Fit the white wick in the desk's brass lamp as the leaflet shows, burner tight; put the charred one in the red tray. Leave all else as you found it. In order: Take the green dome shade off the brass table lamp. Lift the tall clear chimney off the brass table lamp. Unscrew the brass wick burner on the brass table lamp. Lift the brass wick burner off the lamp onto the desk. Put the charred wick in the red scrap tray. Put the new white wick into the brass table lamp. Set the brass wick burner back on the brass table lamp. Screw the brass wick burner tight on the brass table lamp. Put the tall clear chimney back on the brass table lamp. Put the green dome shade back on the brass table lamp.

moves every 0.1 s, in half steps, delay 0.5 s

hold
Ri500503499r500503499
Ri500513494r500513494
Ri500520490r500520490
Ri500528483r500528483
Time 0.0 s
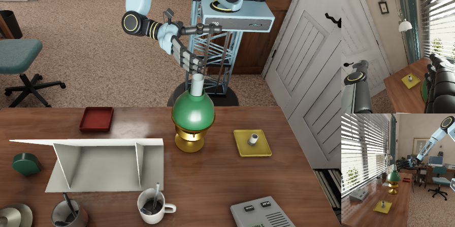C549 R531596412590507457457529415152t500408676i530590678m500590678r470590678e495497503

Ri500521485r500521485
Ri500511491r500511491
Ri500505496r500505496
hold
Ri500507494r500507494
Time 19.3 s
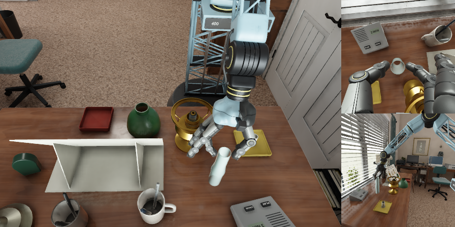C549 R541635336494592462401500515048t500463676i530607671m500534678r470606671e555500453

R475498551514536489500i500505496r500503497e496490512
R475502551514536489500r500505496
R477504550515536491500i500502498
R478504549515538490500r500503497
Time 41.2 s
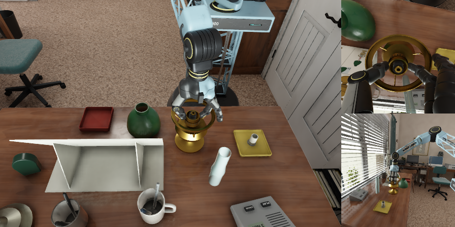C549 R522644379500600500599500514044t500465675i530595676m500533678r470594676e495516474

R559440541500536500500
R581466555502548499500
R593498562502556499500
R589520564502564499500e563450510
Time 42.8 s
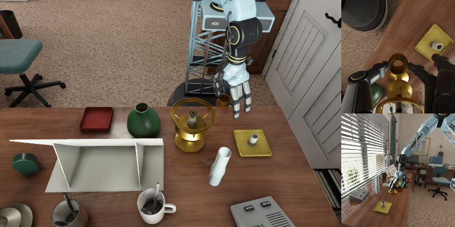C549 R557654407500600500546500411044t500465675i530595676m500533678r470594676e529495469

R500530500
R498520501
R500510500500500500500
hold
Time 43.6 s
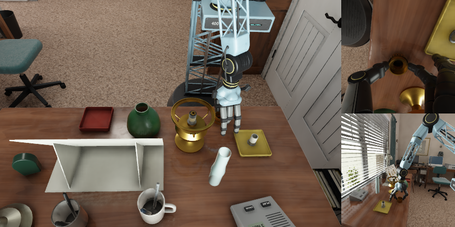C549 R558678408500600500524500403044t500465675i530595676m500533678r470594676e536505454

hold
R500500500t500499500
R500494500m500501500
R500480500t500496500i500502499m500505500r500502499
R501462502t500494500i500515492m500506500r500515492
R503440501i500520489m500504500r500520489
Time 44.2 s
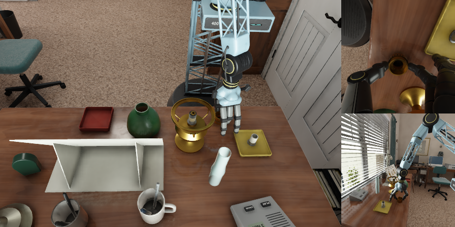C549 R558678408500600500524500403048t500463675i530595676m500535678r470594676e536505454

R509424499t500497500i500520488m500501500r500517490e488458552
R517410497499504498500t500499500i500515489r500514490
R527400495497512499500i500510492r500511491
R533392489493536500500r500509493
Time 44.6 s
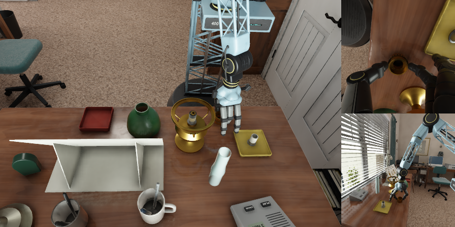C549 R558675408500600500524500403053t500461675i530596675m500538678r470595676e535503456

R530394484487560498500i500504497
R507402474483578496500
R486414466480586494500e548450562
R461434460479588492500
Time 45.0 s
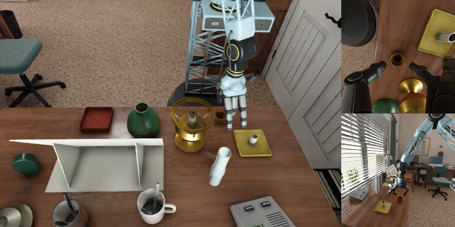C549 R560660407500600499522499402059t500458675i530619662m500540678r470617663e536493468

R445452461479588489500
R434470461477588486500
R429482462474586485500r500501500
R424490465473586484500
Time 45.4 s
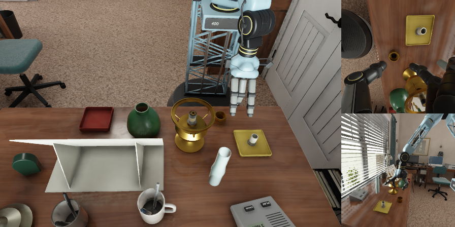C549 R564639403498599490479490403059t500458675i530625657m500540678r470624657e548480482

R421496464474584481500
R415502466473584479500
R411508463473580479500
R420510465477568481500
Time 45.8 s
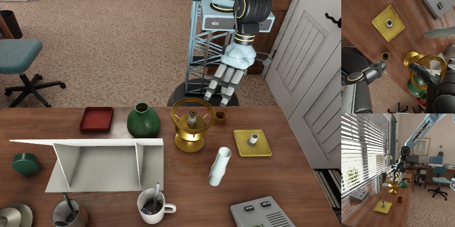C549 R553630395496597477425481436059t500458675i530625657m500540678r470624657e553476487

R429512469482552486500
R445510475486534490500
R463508483490520495500
R482504490494510499500
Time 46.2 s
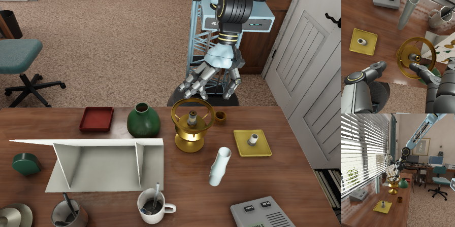C549 R537630387491593464401488493059t500458675i530625657m500540678r470624658e555477484

hold
hold
hold
R496514500t500501500m500499500
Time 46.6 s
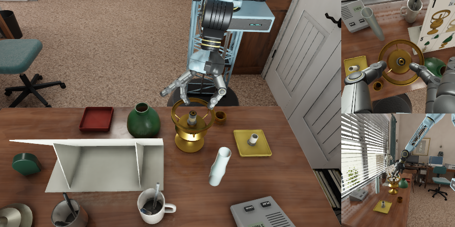C549 R524631381487589457404499527059t500458675i530625657m500540678r470624658e552480480

R496532500t500505500m500495500
R496548500
R498550501m500495500
R500544500t500504500m500496500
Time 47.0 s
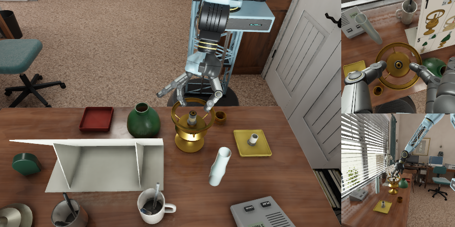C549 R523632380486589456405500530059t500458675i530625657m500540678r470624658e553480479

R500534500m500496500
R500518500t500510498i500497502m500485496r500498502
R501506502t500502500i500500499m500499500r500501499
Rt500505499i500499500m500493499r500500499
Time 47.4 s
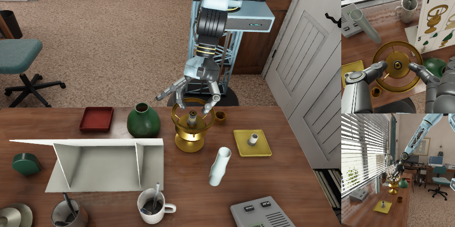C549 R522639380486589456405500530052t500461675i530625657m500536678r470624658e551484473

Rt500498501i500503498m500507502r500502498
Rt500498501r500503497
Rt500501501m500500501r500504496
Rt500505501m500493501r500503497
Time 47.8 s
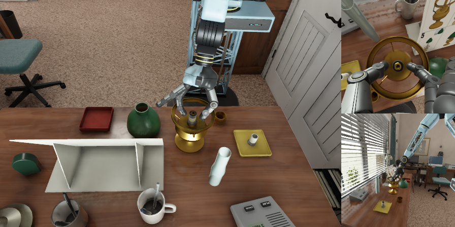C549 R522644380486589456405500530036t500467675i530622659m500527676r470623659e551486470

Rt500509500m500489500r500503497
Rt500511500m500495500
Rt500505500m500495500
Rt500505500m500496500
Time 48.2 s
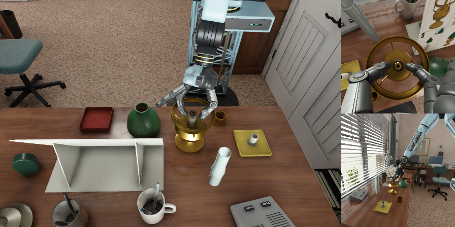C549 R522644380486589456405500530041t500467675i530626656m500531678r470622660e551486470

Rt500503498i500499500m500491497r500503497
Rt500509496i500496504m500484493r500499500
Rt500513494i500492506m500477490r500495504
Ri500492506m500479492r500494505
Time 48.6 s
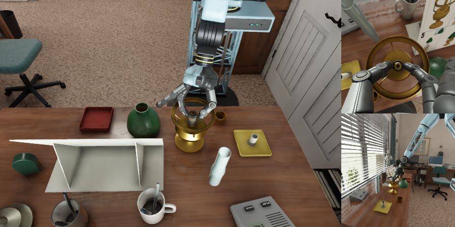C549 R522644380486589456405500530024t500475676i530624657m500523678r470621661e551486470

R500490500t500514495i500492506r500495504
R500474500i500492505r500496503
R500454500t500513496i500492505m500479492
R500440500i500492505r500497502
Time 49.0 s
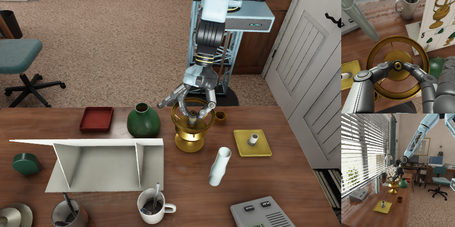C549 R522644380486589456405500530020t500476675i530619662m500520677r470616665e551486470

R486432504i500492505
R462430512500504500500i500492504e478472559
R431444522500508500500e463480554
R405470529500510500500e450492538
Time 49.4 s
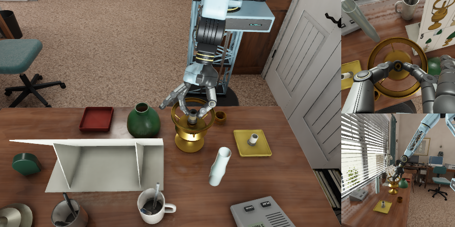C549 R522640380486589456405500530020t500477675i530608669m500520678r470610669e552484473

R393494529499512498500i500496502r500499501e444504523
R386508533501514497500
R387516535500516500500
R389520534500516500500
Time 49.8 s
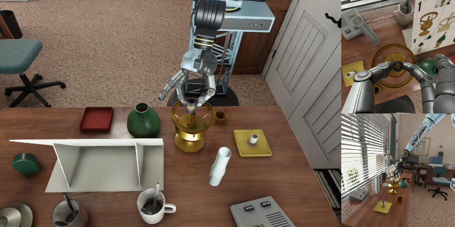C549 R515627382484589456405499533020t500477675i530599675m500520678r470608670e549478484

R392526531500518500500
R390530531500518500500
R392534531499518503500
R395540532501520502500
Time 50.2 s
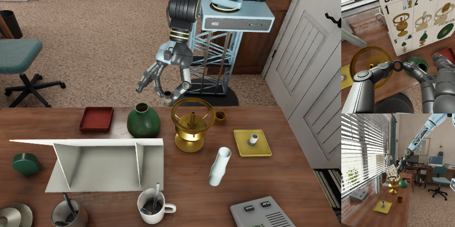C549 R493627388481589458409500541020t500477675i530595676m500520678r470606671e538480487

R396544529500520500500
R398546528500520500500
R398550528499518503500
R401552526499518503500
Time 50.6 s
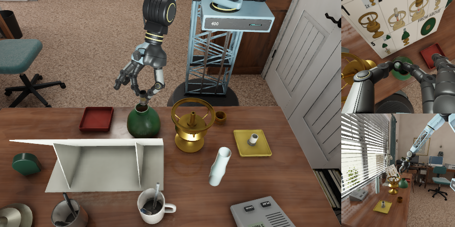C549 R471633394476589461415500552020t500477675i530595677m500520678r470606672e527485486

R404560527499516503500
R406564528500516500500
R412570524500514500500
R418574520498514501500
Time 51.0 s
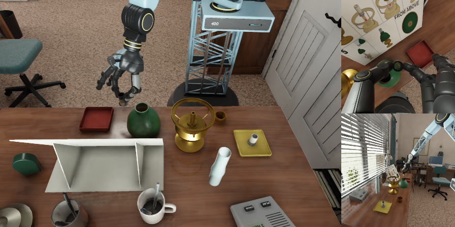C549 R450642400472589464422500563020t500477675i530595677m500520678r470606672e517493482

R434576520499510503500
R456572513499508503500
R478562507
R494554501
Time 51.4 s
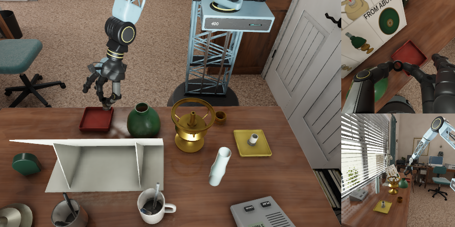C549 R431655405468589468430500571020t500477675i530595677m500520678r470606672e504504478

R500542500
R502528499
R502516499
hold
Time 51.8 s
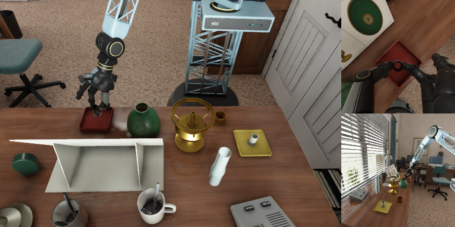C549 R421670408466589470434500575020t500477675i530595677m500520678r470606672e496515474

hold
hold
Rt500507498m500489496
R500500500t500500501m500499500r500501500
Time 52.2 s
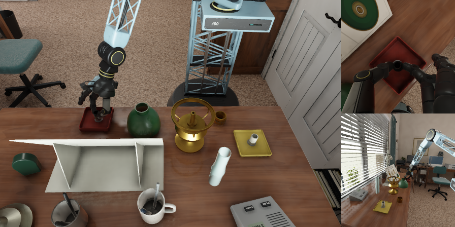C549 R420676407465589469434500575020t500477675i530595677m500520677r470606672e494520472

R500498500t500499500m500501500
hold
R500496500t500499499m500500499r500500501
R500492500m500501500r500498502
R500476500t500495500i500502499m500505500r500501500
R501460502t500490500i500516491m500511500r500508494
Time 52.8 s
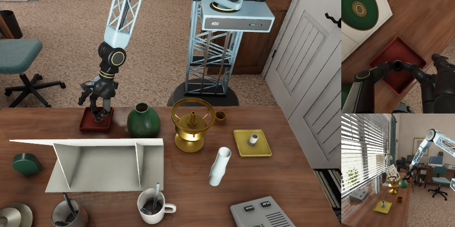C549 R421676407465589469434500575022t500475676i530595677m500521678r470605672e494520471

R506436499t500490500i500522487r500508494
R518424496t500494500i500522486m500507500r500513490
R548424487i500515489e556440507
R579432479i500508493r500510492e574440494
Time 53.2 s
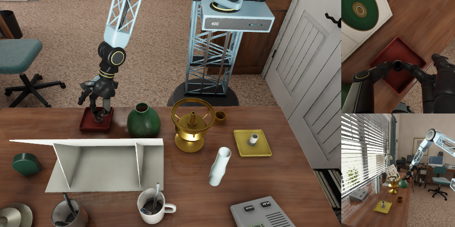C549 R421675407465589469434500575025t500474675i530595676m500523678r470605672e494518472

R600444471i500504496r500507495e589444480
R608452469i500505496e596448476
R610456472i500505496
R610456472i500505496r500505496
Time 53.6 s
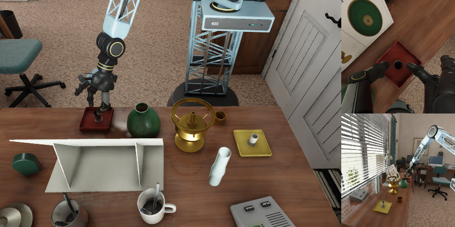C549 R423662407465589469434500575045t500465676i530618663m500533678r470611668e502508475

R611454474i500501499r500505496
R608454473r500505496
R605452475r500505495
R601450477e591464510
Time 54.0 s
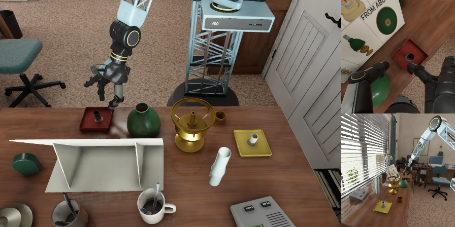C549 R442651402465588469434500575045t500465676i530622659m500534678r470617664e520498471

R599450478e580466519
R596450480r500501499
R598452479
R598450479
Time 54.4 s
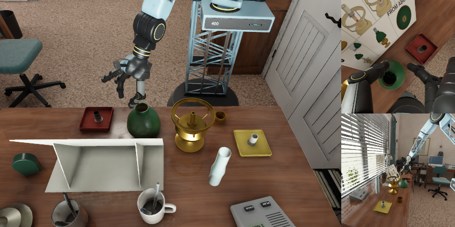C549 R464642397465588469434500575045t500465676i530624657m500534678r470622660e541489470

R594450481
R594452481
R596452480
R599454481e561482533
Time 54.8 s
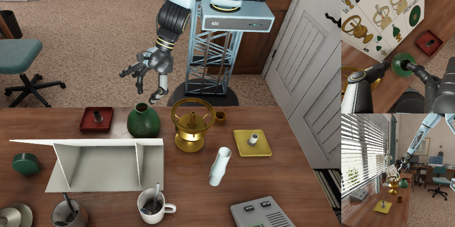C549 R484632393465588469434500575045t500465676i530624657m500534678r470625657e558483474

R600454483e555482536
R600458483
R604462482
R611468481500494500500
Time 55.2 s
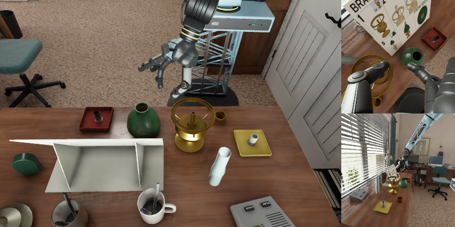C549 R503622390465589469434500575045t500465676i530624657m500534678r470624657e574478480

R613474481500488500500
R613486481502480499500
R616500482502472499500
R612522482502466499500
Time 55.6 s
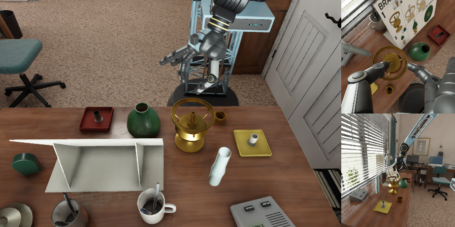C549 R523613387465589469434500575045t500465676i530624657m500534678r470624657e585475487

R605540484501462497500
R593558487501460497500
R580570488501458497500
R569580490501458497500
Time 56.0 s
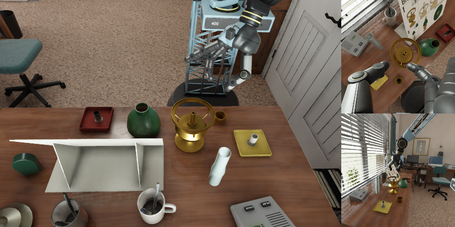C549 R546609383468589467427499568045t500465676i530624657m500534678r470624657e592474492

R559588492501458497500
R550596493501458497500
R545602493499458498500
R541606494499460498500
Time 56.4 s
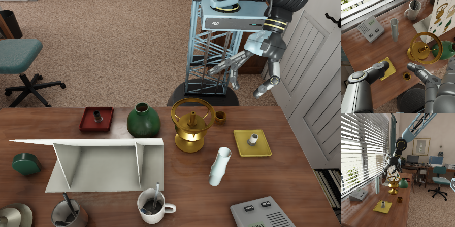C549 R566617380478589460412499547045t500465676i530624657m500534678r470624657e594476488

R537608496502464499500
R528598496501472497500
R523586495501478497500e488552435
R515564498499484498500e497542450
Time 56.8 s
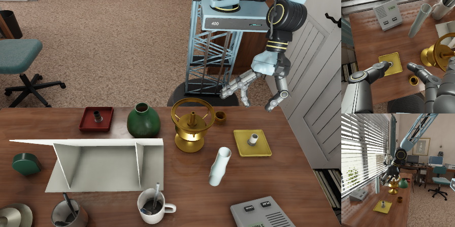C549 R579635378491590457402499520045t500465676i530624657m500534678r470624657e590482475

R509546499499490498500
R502524499
hold
R500500500500500500500
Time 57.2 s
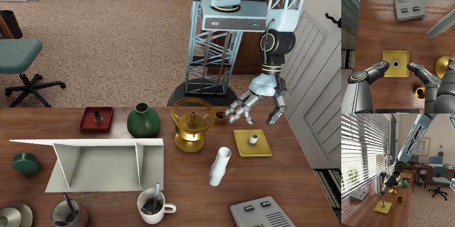C549 R586655377501590456400499497045t500465676i530624657m500534678r470624657e587493460

R501500502
hold
R498508501
R492522503
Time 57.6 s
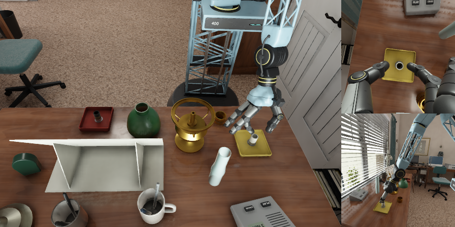C549 R588663376504590456400500491045t500465676i530624657m500534678r470624657e587497455

R490538504
R492550503
R495548503
R498540501
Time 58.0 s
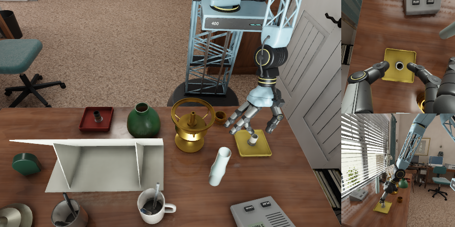C549 R588664377504590456400500491045t500465676i530624657m500534678r470624657e587497455

R498526501
hold
hold
hold
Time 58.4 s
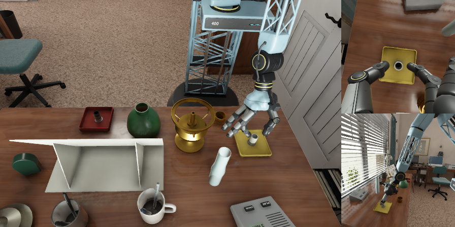C549 R587671377504590456400500491045t500465676i530624657m500534678r470624657e589503449

hold
Rt500501500m500499500
Rt500505500m500495500
Rt500508500m500492500
